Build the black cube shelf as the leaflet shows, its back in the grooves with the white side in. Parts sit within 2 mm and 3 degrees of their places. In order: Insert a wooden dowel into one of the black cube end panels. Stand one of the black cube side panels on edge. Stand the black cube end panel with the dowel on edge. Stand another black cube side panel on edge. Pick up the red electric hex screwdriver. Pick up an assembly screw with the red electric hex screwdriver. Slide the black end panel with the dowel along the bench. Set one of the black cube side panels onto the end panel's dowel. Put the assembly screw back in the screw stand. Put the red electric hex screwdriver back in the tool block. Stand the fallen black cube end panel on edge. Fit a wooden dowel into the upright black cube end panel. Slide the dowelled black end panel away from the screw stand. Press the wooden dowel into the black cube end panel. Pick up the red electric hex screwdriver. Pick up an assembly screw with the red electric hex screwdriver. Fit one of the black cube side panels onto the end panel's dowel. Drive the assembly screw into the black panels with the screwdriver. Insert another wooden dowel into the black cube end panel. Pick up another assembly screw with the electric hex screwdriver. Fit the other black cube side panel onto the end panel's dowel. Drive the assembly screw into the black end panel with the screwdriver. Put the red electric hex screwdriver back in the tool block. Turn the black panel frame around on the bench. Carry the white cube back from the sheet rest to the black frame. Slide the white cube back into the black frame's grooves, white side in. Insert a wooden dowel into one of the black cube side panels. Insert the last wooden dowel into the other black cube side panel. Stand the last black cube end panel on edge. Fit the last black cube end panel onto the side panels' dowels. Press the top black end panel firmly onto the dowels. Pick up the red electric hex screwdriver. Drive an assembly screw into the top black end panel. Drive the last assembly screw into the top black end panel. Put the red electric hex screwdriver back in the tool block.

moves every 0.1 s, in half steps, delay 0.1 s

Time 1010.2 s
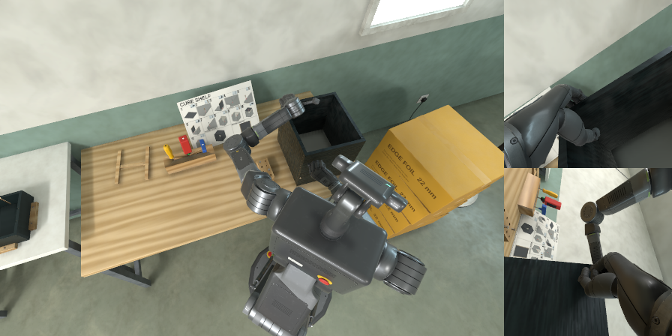C560 R567760411486509599413451492000t535564603i521542564m506540564r490538559l478537555e635774300 L546756486512597523521521404047t515484624i521424625m504422625r488422622l472419610e481734410

Li500499500
R511498496 L507496501
R528498497 L520496504
R552498499 L539498509503502500500
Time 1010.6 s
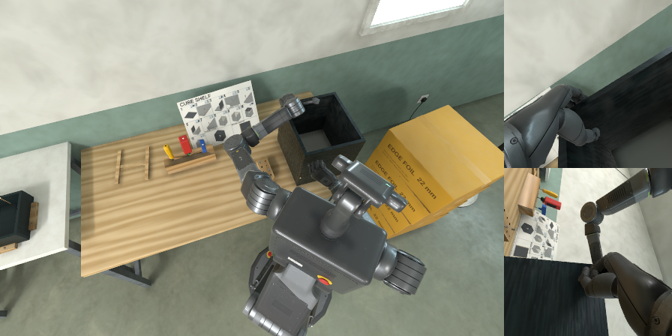C560 R568760411486509599413451492000t535565602i521542564m506540564r490538559l478537555e636774300 L547755487512597523521521405048t515484624i521422625m504422625r488422622l472419610e481734410

R574498503 L558498514504502498500
R586498511 L570498518
R590498519 L575496519504500498500
R589498523 L575496519504500498500
